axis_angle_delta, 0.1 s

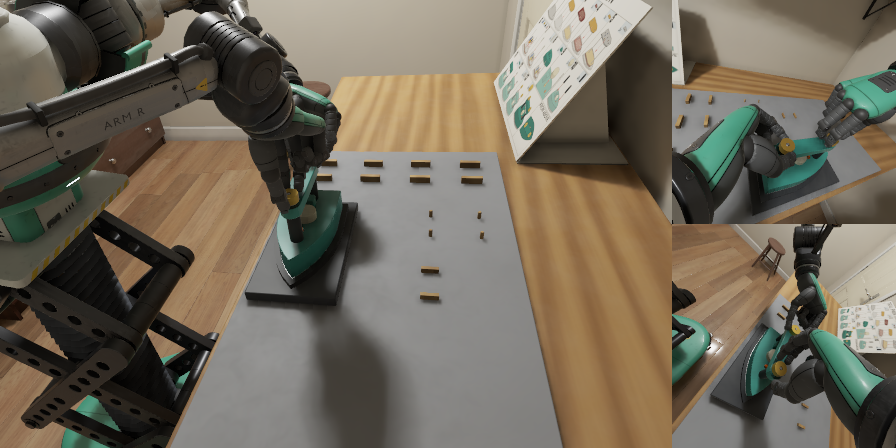R 445 -43 144, 3 -1 -100, -3 100 -1, 33, tips 15 23 124, 24 71 125, 6 71 126, -10 40 66, -22 39 59. L 446 64 130, 0 -82 -57, -100 1 -1, 9, tips 17 -29 124, 16 -61 124, 7 -45 63, -10 -43 56, -22 -42 51. Base. Camera 615 -493 442, -19 78 -60, 98 18 -9

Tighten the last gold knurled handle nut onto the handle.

right position: 0.2 0.2 0.0; rotation: -0.02 0.04 1.00 28.5; gripper: 3.3; thumb: 0.0 0.0 0.0; index: 0.0 0.0 0.0; ring: 0.0 0.0 -0.1; little: 0.0 0.0 0.0
left position: 0.0 0.1 -0.7; rotation: 0.30 0.95 0.12 0.9; gripper: 0.0; thumb: 0.0 -2.0 -0.7; index: 0.2 1.6 -0.6; middle: 0.0 0.0 0.1; ring: 0.0 0.0 0.0; little: 0.1 0.0 0.1
base: 0.0 0.0 0.0
